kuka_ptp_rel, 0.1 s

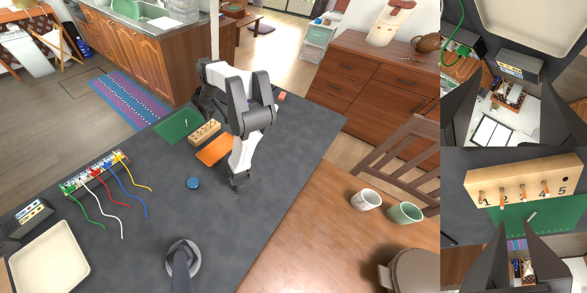R joints -21 -5 112 52 80 -27, 345 -397 111, 39 4 -92, -14 99 -1, 24. L joints -28 -20 131 42 55 -20, 316 339 106, 60 -33 -73, 12 94 -32, 75. Camera -105 -51 638, 45 -41 -79, -68 -73 0

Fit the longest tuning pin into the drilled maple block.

R: PTP_REL {A1 -1.36, A2 -0.78, A3 1.33, A4 -1.38, A5 -0.90, A6 0.00}
